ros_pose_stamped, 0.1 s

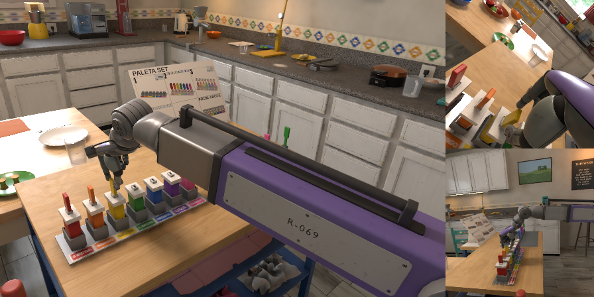R 721 191 145, 3 0 -100, 100 5 3, 14, tips 15 24 121, 15 71 123, 6 35 84, -9 31 77, -18 31 68. Base. Camera 39 409 589, 68 -57 -46, -62 -78 4
pose: {position: {x: 0.7207, y: 0.1907, z: 0.1453}, orientation: {x: 0.691, y: 0.723, z: 0.010, w: 0.013}}
gripper: {position: 0.0137}
thumb: {thumb_x: 0.0153, thumb_y: 0.0243, thumb_z: 0.1214}
index: {index_x: 0.0150, index_y: 0.0710, index_z: 0.1230}
middle: {middle_x: 0.0061, middle_y: 0.0349, middle_z: 0.0842}
ring: {ring_x: -0.0087, ring_y: 0.0310, ring_z: 0.0768}
little: {little_x: -0.0181, little_y: 0.0314, little_z: 0.0684}
base: {forward: 0.0000, left: 0.0000, turn_left: 0.000}

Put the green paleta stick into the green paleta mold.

gripper: {position: 0.0140}
thumb: {thumb_x: 0.0155, thumb_y: 0.0237, thumb_z: 0.1219}
index: {index_x: 0.0144, index_y: 0.0714, index_z: 0.1227}
middle: {middle_x: 0.0061, middle_y: 0.0361, middle_z: 0.0866}
ring: {ring_x: -0.0087, ring_y: 0.0312, ring_z: 0.0781}
little: {little_x: -0.0181, little_y: 0.0325, little_z: 0.0706}
base: {forward: 0.0000, left: 0.0001, turn_left: 0.000}
